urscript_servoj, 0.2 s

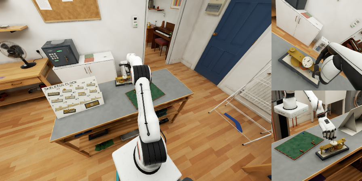R joints 22 50 59 -1 40 -26, 839 -273 136, -1 0 -100, 97 -22 -1, 0, tips 24 52 155, 26 78 157, 9 64 89, -14 60 79, -31 60 72. Torso joints 535. Camera 12 113 783, 60 -36 -72, -52 -86 0
servoj([0.3868, 0.8775, 1.0372, -0.0155, 0.6978, -0.4467])
rq_move(255)
set_thumb([0.024, 0.052, 0.155])
set_index([0.026, 0.078, 0.157])
set_middle([0.009, 0.064, 0.089])
set_ring([-0.014, 0.060, 0.079])
set_little([-0.031, 0.060, 0.072])
set_torso([0.535])

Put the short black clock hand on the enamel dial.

servoj([0.3447, 0.9011, 0.9963, -0.0942, 0.6988, -0.3243])
set_thumb([0.025, 0.059, 0.152])
set_index([0.027, 0.071, 0.153])
set_ring([-0.015, 0.060, 0.080])
